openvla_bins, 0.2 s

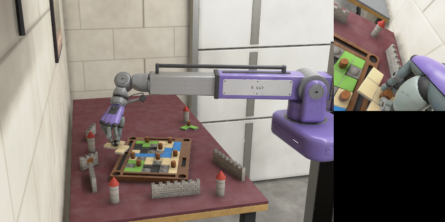R -191 113 1495, 0 95 32, -35 30 -89, 9, tips 15 34 121, 24 57 122, 6 59 123, -8 29 65, -16 31 57. Base. Camera 672, -1 -95 -32

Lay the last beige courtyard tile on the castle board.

128 128 128 128 131 129 0 128 128 128 128 128 128 128 128 128 128 128 128 128 128 128 128 128 128
